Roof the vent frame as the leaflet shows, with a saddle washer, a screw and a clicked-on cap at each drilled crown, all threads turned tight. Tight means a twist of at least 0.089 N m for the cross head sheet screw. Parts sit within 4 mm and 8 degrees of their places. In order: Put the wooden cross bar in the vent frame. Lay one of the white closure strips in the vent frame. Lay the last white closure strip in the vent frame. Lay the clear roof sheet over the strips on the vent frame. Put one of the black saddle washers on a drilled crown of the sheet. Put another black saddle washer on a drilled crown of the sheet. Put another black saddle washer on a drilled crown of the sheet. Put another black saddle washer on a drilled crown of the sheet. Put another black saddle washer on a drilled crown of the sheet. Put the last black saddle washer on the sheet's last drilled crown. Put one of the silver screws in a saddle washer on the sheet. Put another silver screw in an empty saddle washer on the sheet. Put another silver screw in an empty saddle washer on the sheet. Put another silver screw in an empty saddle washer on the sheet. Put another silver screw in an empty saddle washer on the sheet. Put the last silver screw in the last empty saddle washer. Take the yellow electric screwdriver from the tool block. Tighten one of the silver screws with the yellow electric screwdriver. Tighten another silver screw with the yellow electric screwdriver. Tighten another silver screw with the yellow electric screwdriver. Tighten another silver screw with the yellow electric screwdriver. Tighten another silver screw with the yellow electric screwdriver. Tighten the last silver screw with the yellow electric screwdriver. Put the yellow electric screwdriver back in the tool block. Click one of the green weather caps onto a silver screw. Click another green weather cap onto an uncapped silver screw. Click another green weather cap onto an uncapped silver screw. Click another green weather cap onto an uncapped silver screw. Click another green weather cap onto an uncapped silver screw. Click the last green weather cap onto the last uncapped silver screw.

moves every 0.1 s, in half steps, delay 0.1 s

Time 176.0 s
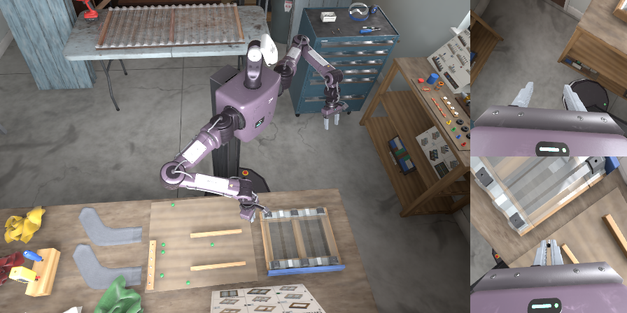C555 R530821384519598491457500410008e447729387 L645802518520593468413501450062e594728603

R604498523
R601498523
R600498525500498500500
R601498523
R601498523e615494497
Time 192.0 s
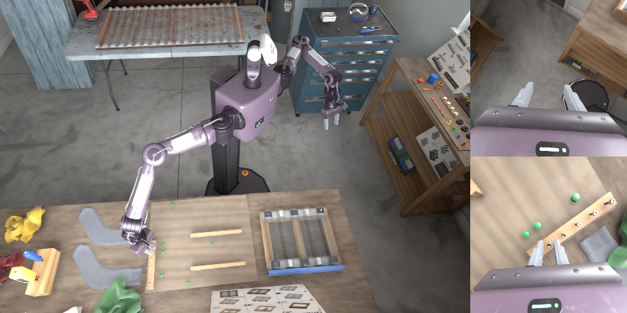C555 R408838350519598491457500410021e423732415 L644802518520593468413501450062e594728603

hold
R501498501500500500479
hold
hold
hold
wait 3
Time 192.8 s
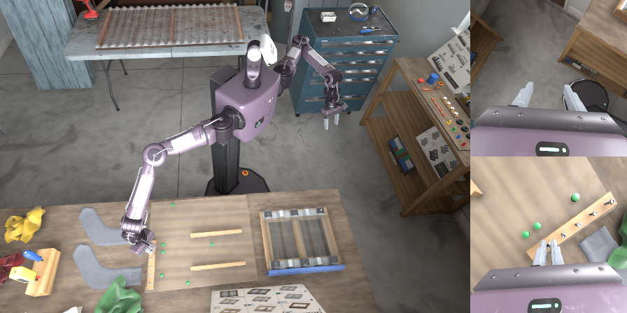C555 R408838350519598491457500410008e423732415 L644802518520593468413501450062e594728603

hold
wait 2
R500486503
R500470503
R500454503
R502444504
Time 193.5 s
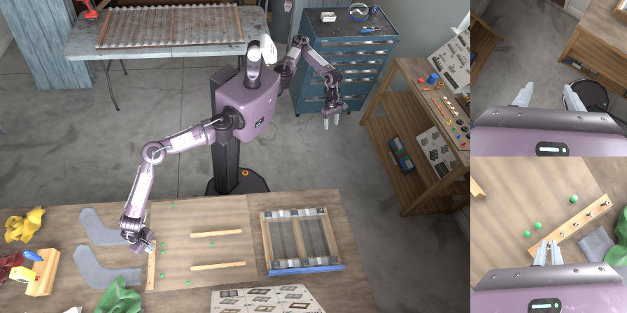C555 R407834350519598491457500410008e423730416 L644802518520593468413501450062e594728603

R522436509
R546436515
R574458523
R593486529
R603498530e486510542
